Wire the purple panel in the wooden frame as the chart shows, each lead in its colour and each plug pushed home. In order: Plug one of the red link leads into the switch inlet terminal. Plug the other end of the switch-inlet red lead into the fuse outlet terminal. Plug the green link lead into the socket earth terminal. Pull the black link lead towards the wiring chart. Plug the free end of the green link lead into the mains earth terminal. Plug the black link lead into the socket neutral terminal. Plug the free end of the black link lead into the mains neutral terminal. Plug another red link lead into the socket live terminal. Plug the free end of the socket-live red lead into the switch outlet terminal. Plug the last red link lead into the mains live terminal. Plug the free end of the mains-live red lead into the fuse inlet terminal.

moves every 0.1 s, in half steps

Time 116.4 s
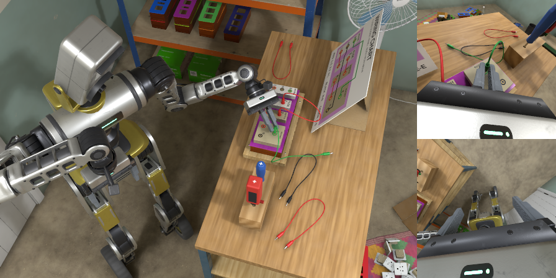C556 R419777399500600500421500439110e352736376 L530851493539549422411500455009e442850533

L500518500
L500516500
L500520500
L500524500
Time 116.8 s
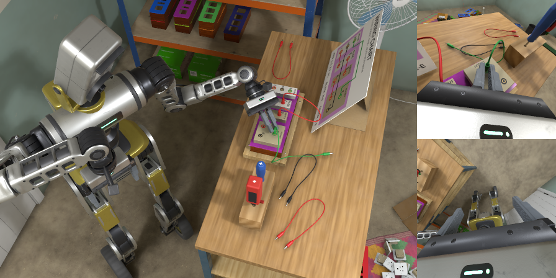C556 R418777399500600500421500439110e352736376 L530852493539548422410500455009e441850532

L500526500
L500520500
L500518500
L500514500
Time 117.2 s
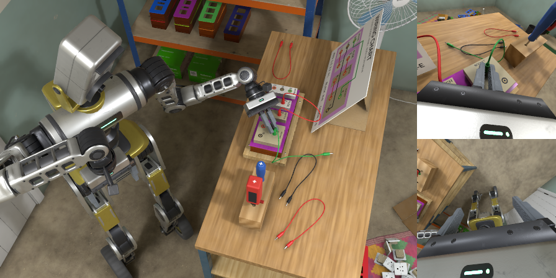C556 R418777399500600500421500439110e352736376 L530853493540547421411501455009e441850532

L500510500
L500506500
L500504500
hold
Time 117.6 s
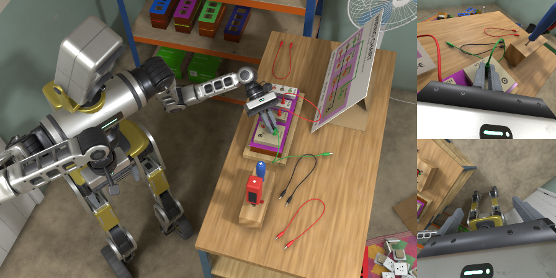C556 R419777399500600500421500439110e352736376 L530853493539549422411500455009e441850532

hold
L500504500502500501513
hold
hold
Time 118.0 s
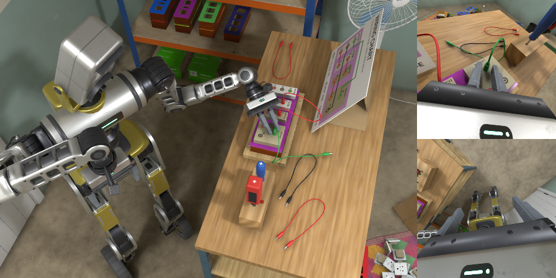C556 R419777399500600500421500439110e352736376 L530854493539549422411500455022e441850532

hold
L498492506
L493480517
L487464525501500498500
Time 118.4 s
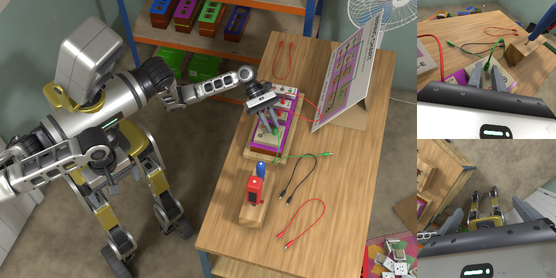C556 R419777399500600500421500439110e352736376 L530852495539550422411500455022e441850533

L489450526502502497500
L497444518507506493500
L508446503514510488500
L518452488523518482500
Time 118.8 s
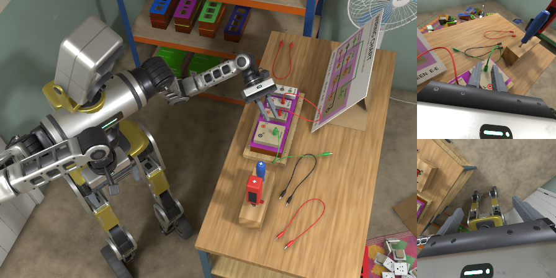C556 R419777399500600500421500439110e352736376 L528842498538551423409505458022e445847539

L532466476532524476500
L538478468539530474500
L540486465542534476500
L540492465545534478500
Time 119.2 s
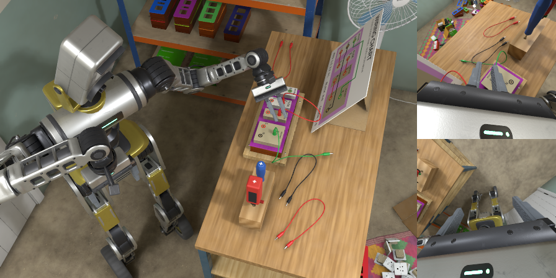C556 R419777399500600500421500439110e352736376 L536835492533566432406532486022e461838545

L541496468548534481500
L539500466549534483500
L539500466549534483500
L538502468548532481500
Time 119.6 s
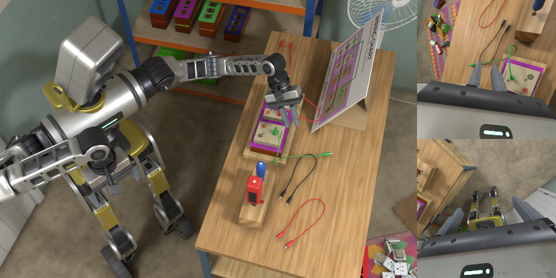C556 R419777399500600500421500439110e352736376 L544834485528582449411542519022e479823548

L537506465547532479500
L533514467540528485500
L527520475529518494500
L521526481521512498500e539428491
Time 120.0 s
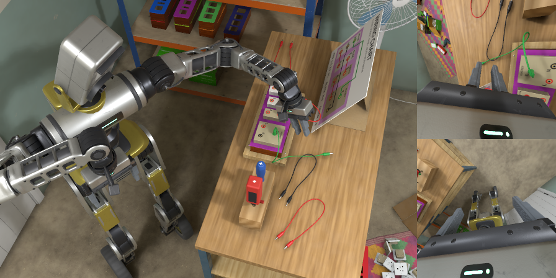C556 R419777399500600500421500439110e352736376 L552837478529592474425539553022e493806546

L517528480517512500500e535430486
L516530484516508502500e531446478
L515530489512504504500e523484472
L513534492510502507500
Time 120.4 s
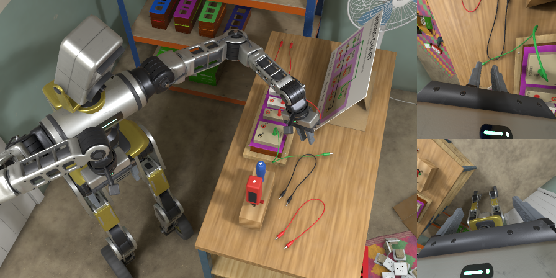C556 R419777399500600500421500439110e352736376 L556844475527595484428531562022e499796542

L513536489509502509500
L512536487510502510500
L511534488510502510500
L514548488509498514500
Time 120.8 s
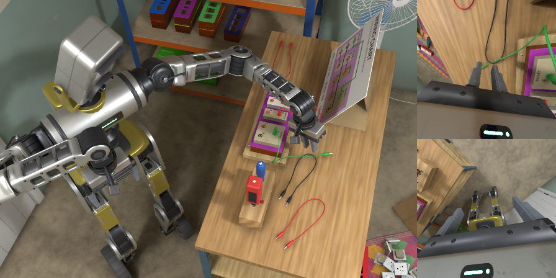C556 R419777399500600500421500439110e352735376 L559851473519598491427520565022e502805532

L519572484512494521500
L518582481512492524500
L513578485509492521500
L507568493505494513500
